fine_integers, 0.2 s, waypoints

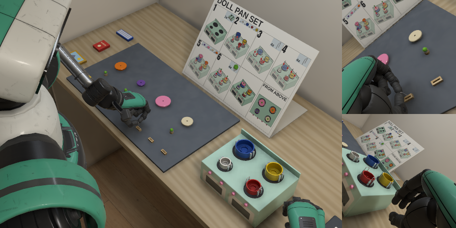R 538 -171 137, 21 46 -86, 36 79 50, 12, tips 15 33 124, 21 60 125, 4 61 125, -12 61 122, -28 63 109. L 323 329 36, 6 1 -100, -93 -36 -6, 0, tips 17 -38 106, 19 -51 108, 7 -44 71, -10 -40 63, -21 -40 57. Base. Camera 99 -584 1029, 24 66 -71, 94 -34 0
53777,-17149,13653,6185,28659,7711,1218,1478,3313,12415,2098,5994,12538,402,6068,12527,-1248,6127,12185,-2760,6271,10939,32293,32893,3644,-25518,17481,-699,0,1736,-3755,10636,1913,-5124,10798,664,-4381,7072,-1029,-4040,6265,-2140,-4002,5688,0,0,0

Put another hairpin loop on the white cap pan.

53780,-17150,13650,6186,28660,7712,1215,1457,3280,12383,2099,5981,12503,404,6077,12527,-1250,6122,12187,-2758,6325,10939,33191,31502,5913,-24344,19131,-745,0,1754,-3890,10663,1897,-5061,10749,657,-4376,7056,-1045,-4049,6237,-2103,-4002,5686,3,-3,0
